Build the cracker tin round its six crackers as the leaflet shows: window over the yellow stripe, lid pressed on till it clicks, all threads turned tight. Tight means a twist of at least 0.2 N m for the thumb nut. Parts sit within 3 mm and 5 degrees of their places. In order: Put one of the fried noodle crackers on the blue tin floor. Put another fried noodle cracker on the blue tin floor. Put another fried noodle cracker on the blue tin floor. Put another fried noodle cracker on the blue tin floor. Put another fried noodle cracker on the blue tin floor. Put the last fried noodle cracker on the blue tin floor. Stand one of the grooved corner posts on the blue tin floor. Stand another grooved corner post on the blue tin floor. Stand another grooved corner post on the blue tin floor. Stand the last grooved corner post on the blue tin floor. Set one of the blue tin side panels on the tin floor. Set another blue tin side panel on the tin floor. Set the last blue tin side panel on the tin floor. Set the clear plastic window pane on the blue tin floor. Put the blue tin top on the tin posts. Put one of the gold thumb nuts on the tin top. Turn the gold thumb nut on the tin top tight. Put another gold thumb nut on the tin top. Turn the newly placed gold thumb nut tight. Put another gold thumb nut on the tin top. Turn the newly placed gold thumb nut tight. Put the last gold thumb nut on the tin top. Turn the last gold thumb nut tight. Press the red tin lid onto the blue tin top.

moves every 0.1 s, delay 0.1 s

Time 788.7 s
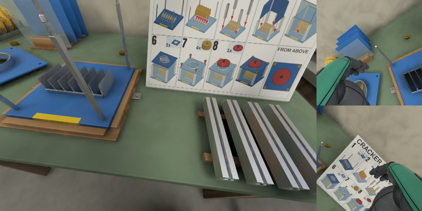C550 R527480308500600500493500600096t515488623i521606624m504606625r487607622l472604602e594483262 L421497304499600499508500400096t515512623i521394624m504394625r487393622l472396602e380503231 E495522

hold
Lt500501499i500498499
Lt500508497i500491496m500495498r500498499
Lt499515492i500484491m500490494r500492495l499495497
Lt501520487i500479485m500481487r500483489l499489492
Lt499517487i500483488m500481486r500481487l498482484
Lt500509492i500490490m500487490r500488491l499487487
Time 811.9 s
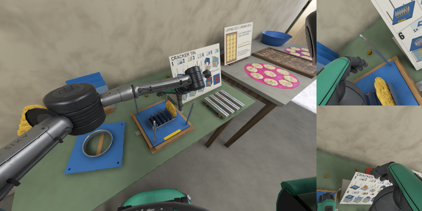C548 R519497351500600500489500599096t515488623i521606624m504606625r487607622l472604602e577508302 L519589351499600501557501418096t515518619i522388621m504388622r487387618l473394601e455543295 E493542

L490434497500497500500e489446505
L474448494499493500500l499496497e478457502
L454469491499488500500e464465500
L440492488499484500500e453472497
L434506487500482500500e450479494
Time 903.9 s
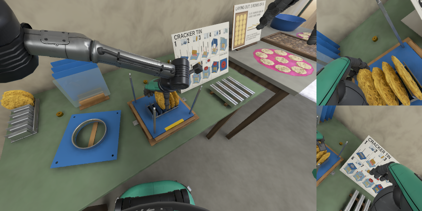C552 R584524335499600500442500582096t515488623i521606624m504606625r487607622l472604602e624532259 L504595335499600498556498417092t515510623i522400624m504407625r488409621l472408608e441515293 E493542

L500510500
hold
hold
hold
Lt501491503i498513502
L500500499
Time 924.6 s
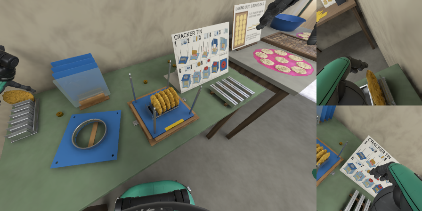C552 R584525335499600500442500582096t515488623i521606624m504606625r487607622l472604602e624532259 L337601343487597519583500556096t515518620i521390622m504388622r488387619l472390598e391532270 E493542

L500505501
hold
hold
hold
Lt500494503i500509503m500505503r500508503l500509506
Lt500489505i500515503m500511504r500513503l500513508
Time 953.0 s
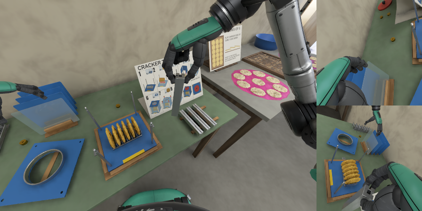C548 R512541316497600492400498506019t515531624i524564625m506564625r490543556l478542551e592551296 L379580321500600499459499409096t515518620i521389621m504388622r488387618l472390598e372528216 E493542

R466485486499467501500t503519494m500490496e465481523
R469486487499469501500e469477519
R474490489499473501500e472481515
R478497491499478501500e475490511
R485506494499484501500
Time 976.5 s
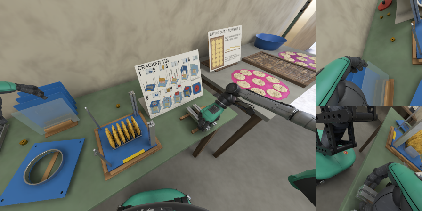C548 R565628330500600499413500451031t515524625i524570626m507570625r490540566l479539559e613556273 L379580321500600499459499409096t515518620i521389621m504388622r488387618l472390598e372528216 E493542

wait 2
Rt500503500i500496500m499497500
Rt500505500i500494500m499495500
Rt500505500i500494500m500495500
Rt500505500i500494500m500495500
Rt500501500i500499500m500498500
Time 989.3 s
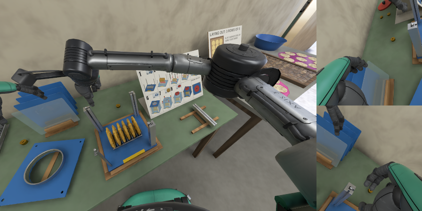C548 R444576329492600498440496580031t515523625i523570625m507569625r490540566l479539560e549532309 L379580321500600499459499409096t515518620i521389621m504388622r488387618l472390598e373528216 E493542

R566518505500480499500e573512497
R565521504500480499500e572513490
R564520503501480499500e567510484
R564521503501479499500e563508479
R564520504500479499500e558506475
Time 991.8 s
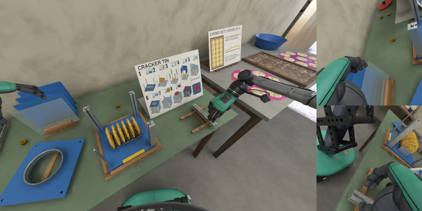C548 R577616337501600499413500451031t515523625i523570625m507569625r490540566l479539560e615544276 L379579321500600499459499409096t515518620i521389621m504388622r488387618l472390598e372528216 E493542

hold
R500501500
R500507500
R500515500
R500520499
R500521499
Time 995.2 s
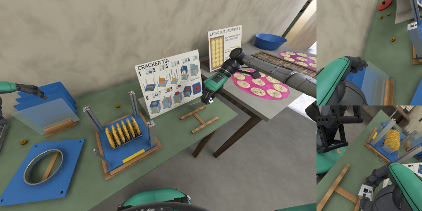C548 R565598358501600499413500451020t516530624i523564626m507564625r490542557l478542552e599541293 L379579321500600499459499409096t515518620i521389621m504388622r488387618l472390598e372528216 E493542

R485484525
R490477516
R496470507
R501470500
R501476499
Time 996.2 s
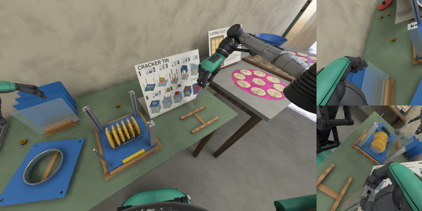C548 R561584365501600499413500451020t516530624i523564626m507564625r490542557l478542552e592535299 L379579320500600499459499409096t515518620i521389621m504388622r488387618l472390598e372528216 E493542

R499488498t501514496i499494498m499493497r499501500
R496476496t501520494i499490497m499490496
R488466491e508485496
R479464484t501520493r500501499
R466465474499500500500
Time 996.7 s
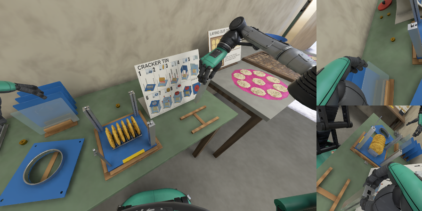C548 R558574362501600499413501451019t515530624i524563625m506564625r490542557l478542552e594531297 L379579321500600499459499409096t515518620i521389621m504388622r488387618l472390598e372528216 E493542

R457469467498500500500
R450472462
R448472461498500500500e504493497
R447472460e500492500
R447472460498500500500e495490503
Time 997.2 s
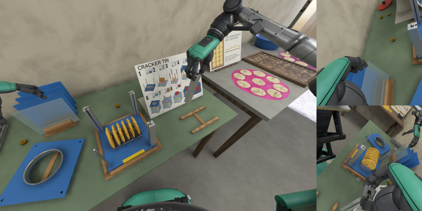C548 R535560346502600497413500451018t515531624i524564625m506564625r490543556l478542551e598528295 L379579321500600499459499409096t515518620i521389621m504388622r488387618l472390598e372528216 E493542

R447473459e491490505
R447472460498500500500e486488508
R446472460e483487509
R446474460498501500500e478486511
R446471461
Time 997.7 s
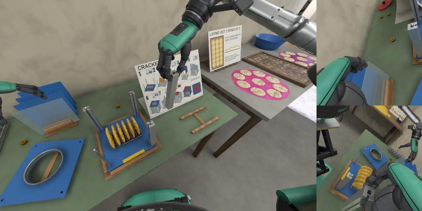C548 R505545324502600495412499452018t515531624i524564625m506564625r490543556l478542551e590522299 L379579321500600499459499409096t515518620i521389621m504388622r488387618l472390598e372528216 E493542

R447472460498500501500
R447473460498500501500
R447472461e463479509
R447472461499501500500e461474505
R447472461e458476503
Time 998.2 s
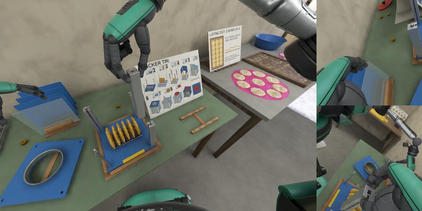C548 R481533307502600493412498452018t515531624i524564625m506564625r490543556l478542551e573512304 L379580321500600499459499409096t515518620i521389621m504388622r488387618l472390598e372528216 E493542

R447475460498500500500e454477500
R448478462
R455498467
R465519473499501501500
R481535485
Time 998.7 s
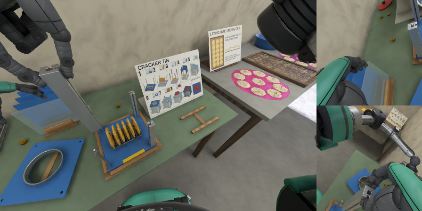C548 R454527287503600491412498452018t515531624i524564625m506564625r490543556l478542551e553505304 L379579321500600499459499409096t515518620i521389621m504388622r488387618l472390598e373528216 E493542

R493538495e502514505
R500533501e507511504
R501524501
R501512500
hold
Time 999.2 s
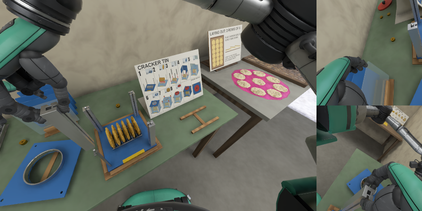C548 R452541285502599490412497453018t515531624i524564625m506564625r490543556l478542551e553510306 L379579321500600499459499409096t515518620i521389621m504388622r488387618l472390598e372528216 E493542

R500499500
hold
hold
Rt502519494i498490496l501499501
hold
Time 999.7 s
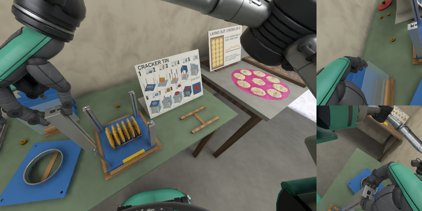C548 R452541286502599490412497453018t515531624i524564625m506564625r490543556l478542551e553510306 L379579321500600499459499409096t515518620i521389621m504388622r488387618l472390598e372528216 E493542

Rl501499501
Ri499490497l501499501
hold
Rl501499501
hold
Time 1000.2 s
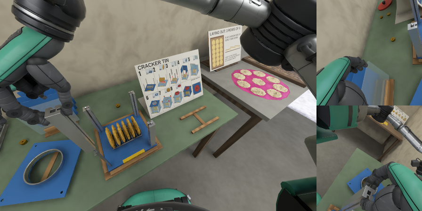C548 R452541286502599490412497453018t515531624i523564625m506564625r490543556l479540553e553510306 L379579321500600499459499409096t515518620i521389621m504388622r488387618l472390598e372528216 E493542

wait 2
R500500500
R501501500
R501502500
R502502500500499500500
R502502500
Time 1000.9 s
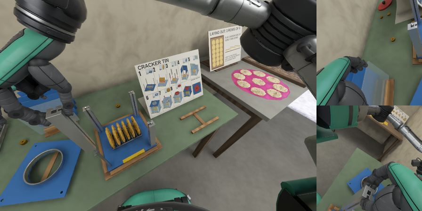C548 R452542286502599490412497453018t515531624i523564625m506564625r490543556l479539553e554510306 L379579321500600499459499409096t515518620i521389621m504388622r488387618l472390598e372528216 E493542

R501502500
R501503500
R500504500
R500506500
R500506500
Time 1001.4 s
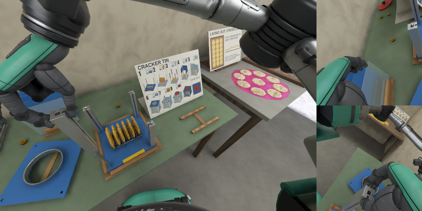C548 R453544286502599490412497452018t515531624i523564625m506564625r490543556l479539553e554512306 L379579321500600499459499409096t515518620i521389621m504388622r488387618l472390598e372528216 E493542

R501504500
hold
hold
hold
R499508499500500499500
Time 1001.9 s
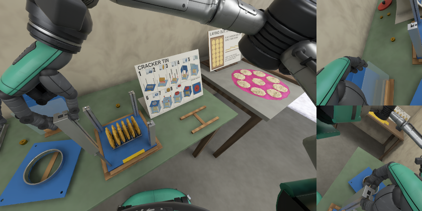C548 R453545286502599490412497452018t515531624i523564625m506564625r490543556l479539553e554512307 L379579321500600499459499409096t515518620i521389621m504388622r488387618l472390598e372528216 E493542

R498518499
R498529499500500499500
R499535500e502513503
R500544500e502515503
R500549500e502518503
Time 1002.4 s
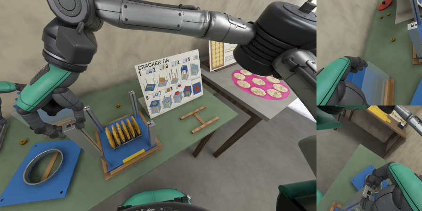C548 R452560285503599490412498452018t515531624i523564625m506564625r490543556l479539553e554518308 L379579320500600499459499409096t515518620i521389621m504388622r488387618l472390598e372528216 E493542

R500551500
R501550500
R501544500
R500536500e499514501
R500526499e498508500
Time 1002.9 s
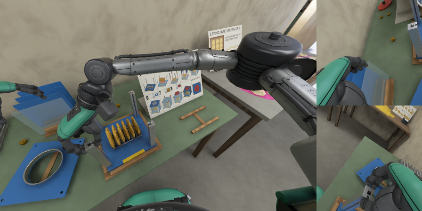C548 R452582285503599490412498452018t515531624i523564625m506564625r490543556l479539553e554529309 L379579321500600499459499409096t515518620i521389621m504388622r488387618l472390598e372528216 E493542

R500517499e498506500
R500508500
hold
hold
hold
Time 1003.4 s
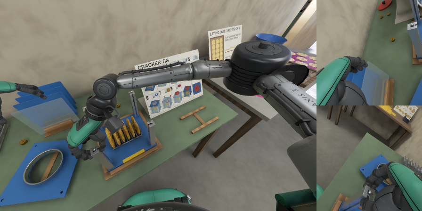C548 R452589285503599490413498452018t515531624i523564625m506564625r490543556l479539553e553530309 L379579321500600499459499409096t515518620i521389621m504388622r488387618l472390598e372528216 E493542

Ll500500501
Lt500499501i501501501m500501501r500509502l500501501
Lt500497502i502503502m501503502r500541499l501521509
Lt500495503i502505503m502505503r501567474l504554502
Lt500495502m502505502r502558453l507567474
Lm501503502r502530452l505546454
Lt500498501r501507473l502517463
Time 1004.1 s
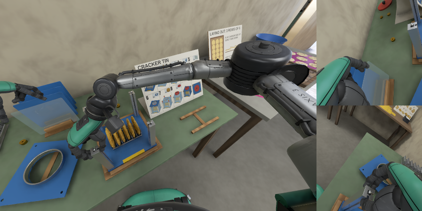C548 R452589285503599490412498452018t515531624i523564625m506564625r490543556l479539553e554530309 L379579321500600499459499409096t515513623i523393624m506393625r489459577l479461578e372528216 E493542

Lr501501494l501501485
Lr500500498l501500498
Rt501510497i499495498m500495498l500499501 Lt500490502i500506502m500506500r500500497l501499496
Rt499500500i500499500m500499500l500500501 Lt500487502i500511502m500512500
Rt500499500i500501500m500501500l500501500 Lt500486501i500512501m500511500r500500498
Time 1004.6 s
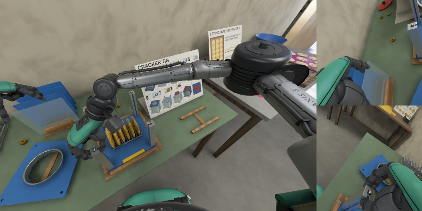C548 R452589285503599490412498452021t515529624i523564625m506565625r490543556l479539553e554530309 L379579321500600499459499409087t515504624i523402626m506402626r490460566l479461560e372528216 E493542

Rt500499500i500502500m500502500l500501500 Li500510500m500511500
Rt500499500i500502500m500502500 Lt500495500i501508499m500512500
Rt500498500i500503500m500503500 Li501510500m500512500
Rt500496500i500503500m500503500 Lt500498498i500510500m500512500
R500500499r500499501l501500501 Lt500493499i500511500m500512500
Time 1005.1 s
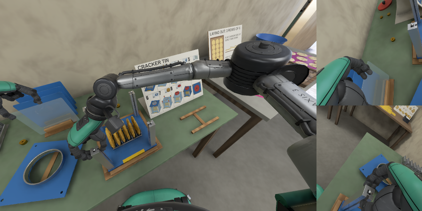C548 R452589285503599490412498452027t515527624i523568625m506568625r490543556l478540553e554530309 L379579321500600499459499409064t515496625i524416626m506418626r490460566l479461559e372528216 E493542

Rr500500503l501499503 Lt500490500i500511500m500512500
Rm500501500r500499504l501499504 Lt500489500i500512500m500513500
Rr500499503 Lt500489500i500513500m500511500
Rr500497504l500500503 Lt500489500i500506500m500506500
Ri500501500r500498504 Lt500489500i500506500m500503500
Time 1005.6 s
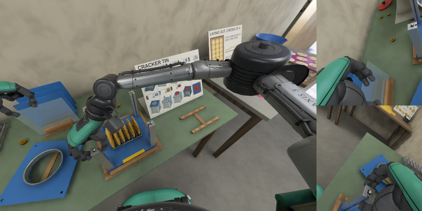C548 R452589285503599490412498452030t515524624i523569625m507570625r490540562l479539558e553530309 L379579321500600499459499409029t515478625i524434626m506435626r490460566l479461559e372528216 E493542

Rr500499505 Li500502500
Rr500500502l500500501 Lt500495499i499506499m500505499
Rr500500502 Lt500498500i500501500m500501500
R500492500 L498499503500497500500t500497499i500502499m500501499
R500479500 L495498508500490500500t501488497i499504498m500504498r500499498l500500498
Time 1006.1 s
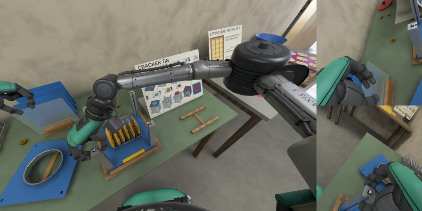C548 R452587285503599490412498452031t515524624i523570625m507570625r490540566l478539559e553530309 L379579321500600499461499408018t515471624i524438625m506438625r490460566l479461559e372528216 E493542

R503465501500501500500 L492496515500482500500t500498500i500499500m500499500r500500501l500501500
R507456502500503499500e508476498 L488495521501475500500r500500501
R521458507501508499500 L486494526501471500500l500500501
R542467513501516499500 L485494528501469500500
R559479518501522499500 L486494528500468501500
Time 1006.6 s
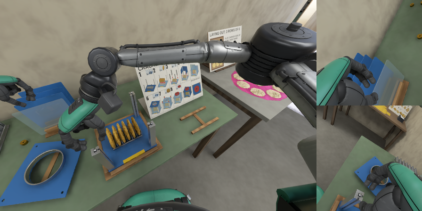C548 R461571289503600491408500462031t515524624i523570625m507570625r490540566l478539559e565521308 L373578332501600500500500400017t515469624i524437625m506437625r490460566l479461559e372531224 E493542

R566482520501524500500e576484477 L486493528501467501500
R567484520502524499500e574485468 L486498527501468501500
R566485519502524499500e570492461 L486508526501470501500
R564484519502525498500e566497455 L488516520500477501500
R565485520501525498500e560504450 L493523510500487501500
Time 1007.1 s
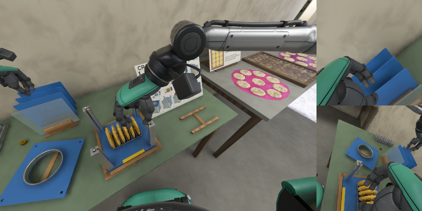C548 R496561299499600494400500508031t515524624i523570625m507570625r490540566l478539559e601515291 L366580345500600500551500414018t515470624i524437625m506437625r490460566l479461559e374537237 E493542

R566484520501525498500e552509447 L498520503
R566484520501524499500e545515445 L501512500
R565483520501524499500e537516445
R566485520501525498500 L500501499500500500500
R565484520501525498500
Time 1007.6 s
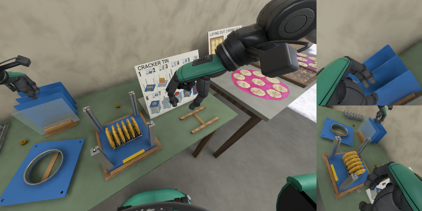C548 R529553309498600497413500549031t515524624i523570625m507570625r490540566l478539559e623522263 L366585346499600501552501415018t515470624i524437625m506437625r490460566l479461559e374539239 E493542

R565484521502525498500
R565484521501524498500
R563485520501524498500
R555486517501520499500 L500499500
R541490513501515499500
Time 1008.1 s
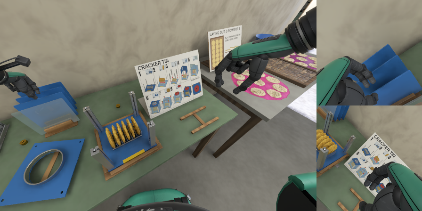C548 R559545318498600500438499578031t515524624i523570625m507570625r490540566l478539559e628531244 L366584346499600501552501415018t515470624i524437625m506437625r490460566l479461559e374539239 E493542

R525494508500509498500
R511497504500505499500
hold
hold
hold
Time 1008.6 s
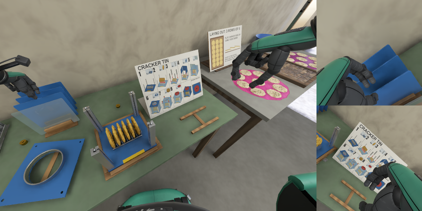C548 R563544319499600500443499582031t515524624i523570625m507570625r490540566l478539559e628531242 L366584346499600501552501415018t515470624i524437625m506437625r490460566l479461559e374539239 E493542

hold
L499508500
L499518499
L499525499
L499524499
R500500500 L500522500501499500500
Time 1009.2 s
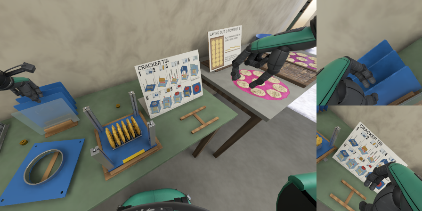C548 R563544319499600500443500582031t515524624i523570625m507570625r490540566l478539559e628531242 L366594345499600500552501415018t515470624i524437625m506437625r490460566l479461559e374540238 E493542

Re500502502 L500518500
L500511500
hold
hold
hold
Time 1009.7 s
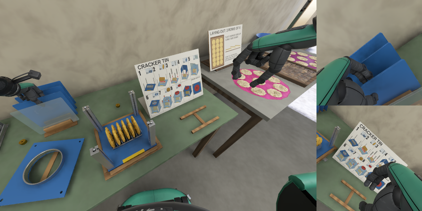C548 R563544319499600500443499582031t515524624i523570625m507570625r490540566l478539559e628531242 L366597345499600501553501415018t515470624i524437625m506437625r490460566l479461559e374541238 E493542

hold
L500500500
Lt500498500i500503500m500502500
Lt500495500i500505500m500505500
Li500505500
Lt500496500i500505500m500505500
Lt500496500i500505500m500505500
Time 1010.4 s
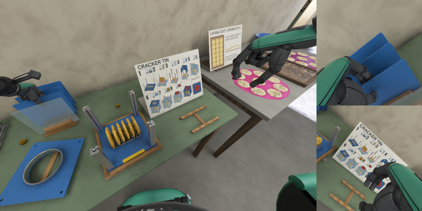C548 R563544319499600500443499582031t515524624i523570625m507570625r490540566l478539559e628531242 L366597345499600501553501415007t515464624i524443626m506443625r490460566l479461559e374541238 E493542

Lt500496500i500505500m500505500
Lt500496500i500506500m500505500
Lt500496500m500504500
Lt500493497i499504498m500503498r500500499
Lt501484493i498507496m500506495r500500497l500500497
